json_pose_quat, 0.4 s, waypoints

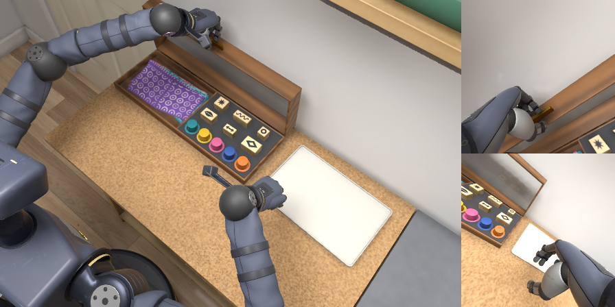R 443 -337 143, 0 0 -100, 98 -18 0, 37, tips 15 20 125, 24 73 125, 6 73 126, -10 40 66, -21 39 59. L 734 19 251, 22 -2 -98, -97 8 -22, 6, tips 15 -32 124, 15 -62 126, 6 -44 75, -10 -40 66, -21 -39 59. Base. Camera 55 -492 1081, 43 27 -86, 57 -82 2
{"right": {"position": [0.443, -0.337, 0.143], "rotation": [0.000, 0.768, 0.640, 0.002], "gripper": 0.037, "thumb": [0.015, 0.020, 0.125], "index": [0.024, 0.073, 0.125], "middle": [0.006, 0.073, 0.126], "ring": [-0.010, 0.040, 0.066], "little": [-0.021, 0.039, 0.059]}, "left": {"position": [0.734, 0.019, 0.251], "rotation": [0.074, -0.673, 0.732, -0.080], "gripper": 0.006, "thumb": [0.015, -0.032, 0.124], "index": [0.015, -0.062, 0.126], "middle": [0.006, -0.044, 0.075], "ring": [-0.010, -0.040, 0.066], "little": [-0.021, -0.039, 0.059]}, "base": [0.000, 0.000, 0.000]}

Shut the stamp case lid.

{"right": {"position": [0.442, -0.337, 0.143], "rotation": [-0.001, 0.765, 0.644, 0.001], "thumb": [0.016, 0.020, 0.125], "little": [-0.021, 0.039, 0.058]}, "left": {"position": [0.715, 0.021, 0.249], "rotation": [0.092, -0.670, 0.729, -0.104], "gripper": 0.004, "index": [0.015, -0.058, 0.125], "middle": [0.006, -0.043, 0.074]}, "base": [0.000, 0.000, 0.001]}
